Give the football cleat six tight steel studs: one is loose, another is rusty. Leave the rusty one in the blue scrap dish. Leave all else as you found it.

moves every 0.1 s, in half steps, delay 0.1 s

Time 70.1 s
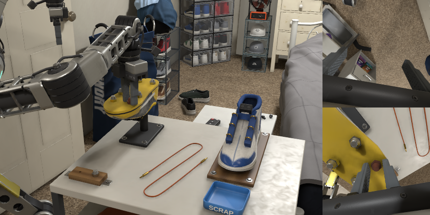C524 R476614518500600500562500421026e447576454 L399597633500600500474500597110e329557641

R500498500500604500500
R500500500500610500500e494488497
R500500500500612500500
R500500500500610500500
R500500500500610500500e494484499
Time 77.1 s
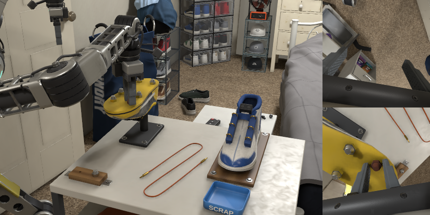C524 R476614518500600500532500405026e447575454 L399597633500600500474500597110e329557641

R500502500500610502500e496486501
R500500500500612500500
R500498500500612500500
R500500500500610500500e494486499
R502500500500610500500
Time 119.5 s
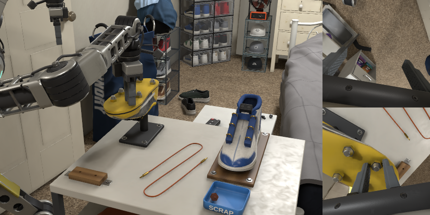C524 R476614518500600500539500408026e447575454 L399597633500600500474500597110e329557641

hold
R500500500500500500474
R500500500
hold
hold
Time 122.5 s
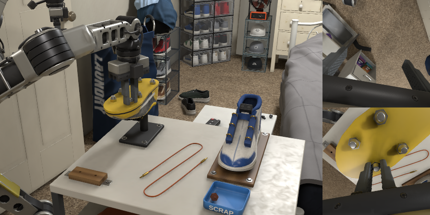C524 R476614518500600500581500558017e440559456 L399597633500600500474500597110e329557641

R498500500500600500500
R498500500500584500500
R498500500500550500500
hold
hold
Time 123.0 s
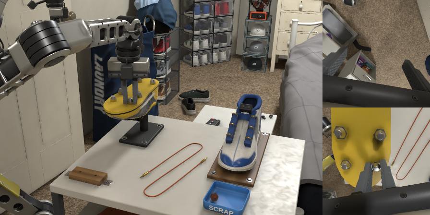C524 R476614518500600500600500491017e438555457 L399597633500600500474500597110e329557641

hold
R500500500500500500510
R500500500500500500509
hold
hold
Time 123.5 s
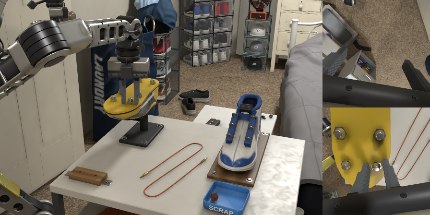C524 R476614518500600500600500491026e438555457 L399597633500600500474500597110e329557641

R500500500500480500500
R500500500500446500500e503506496
R500500500500418500500
R500500502500400500500
R500500500500392500500e511520494
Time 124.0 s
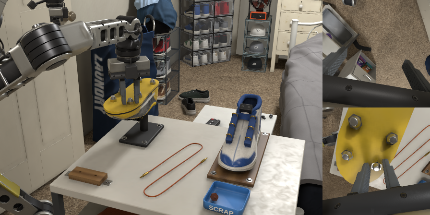C524 R476614518500600500594500535026e438556457 L399597633500600500474500597110e329557641

R500500500500388500500
R500500500500388500500e509518495
R500502500500390502500
R500500500500390500500
R500500500500388500500e507516495
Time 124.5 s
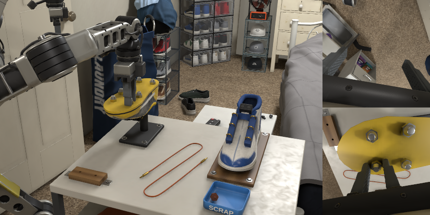C524 R476615518500600500517500599026e441562455 L399597633500600500474500597110e329558641

R500500500500388500500
R500500500500390500500
R500500500500390500500e507514497
R500500500498388500500
R500500500500388500500
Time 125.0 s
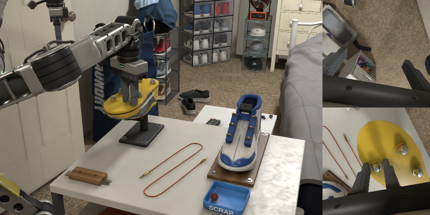C524 R476614518500600500423500564026e443567454 L399597633500600500474500597110e329557641

R500502500500390500500e504512499
R500500500500390500500
R500498502500388500500
R500500500500388500500e504512499
R500502498500390500500
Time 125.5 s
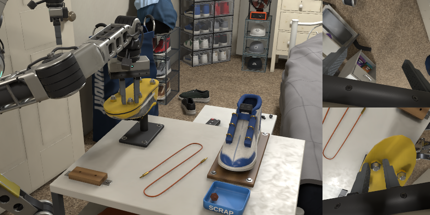C524 R476614518500600500406500465026e445571454 L399597633500600500474500597110e329557641

R500500500500390500500
R500500500500388500500e504510501
R500500500500388498500
R500500500500390498500
R500500500500396500500e504508503
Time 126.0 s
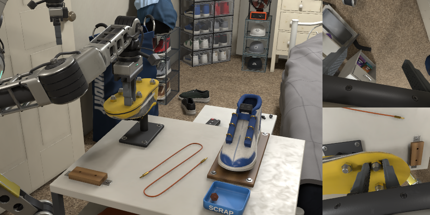C524 R476614518500600500483500402026e446574454 L399597633500600500474500597110e329557641

R500500500500404500500
R500500502500430500500
R500502500500468500500
R500500500
hold
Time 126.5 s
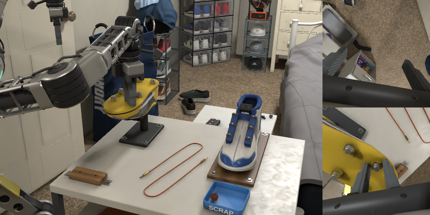C524 R476615518500600500543500409026e447576454 L399597633500600500474500597110e329557641

R500500500500502500474
hold
hold
hold
R500500500500516500500
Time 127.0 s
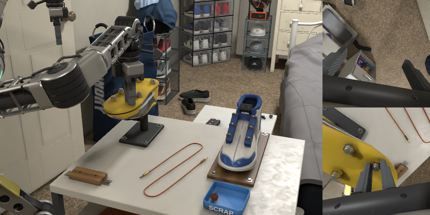C524 R476615518500600500542500409017e447576454 L399597633500600500474500597110e329557641

R500500500500544500500
R500500500500572500500e496488499
R500500500500594500500
R500500500500606500500
R500500500500610500500e496488499
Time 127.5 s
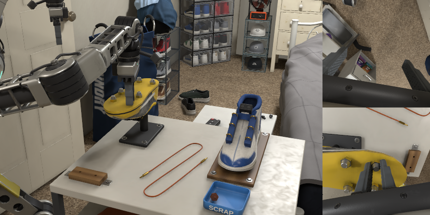C524 R476615518500600500483500401017e447575454 L399597633500600500474500597110e329557641

R500500500500612500500
R500500500500612500500e494484499
R500500500500612500500
R500500500500610500500
R500500500500610500500e494486499
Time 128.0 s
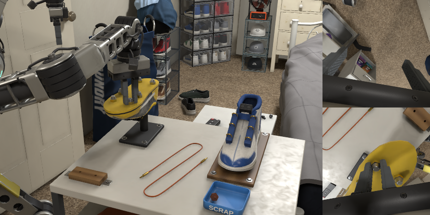C524 R476615518500600500406500465017e446571454 L399597633500600500474500597110e329557641

R500500500500612500500
R498500500500612500500e492484499
R498500500500612500500
R498500500500610500500e492484501
R498500500500610500500
